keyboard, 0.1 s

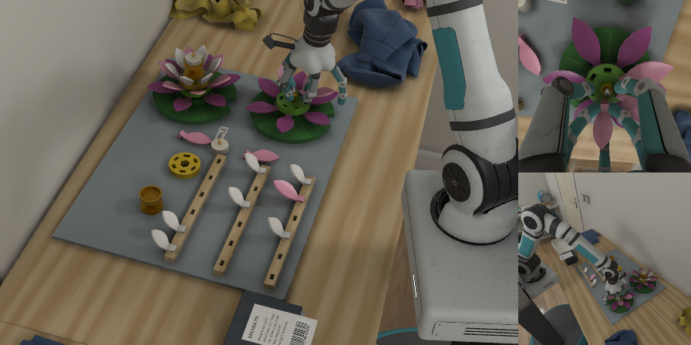R 134 1160 1417, -10 99 3, 88 7 46, 73, tips 0 -37 147, 35 -12 147, 7 12 147, -49 67 147, -13 -5 146. Base. Camera 1246, 2 71 71, 100 -3 0

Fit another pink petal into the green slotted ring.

> d1 f1 x2
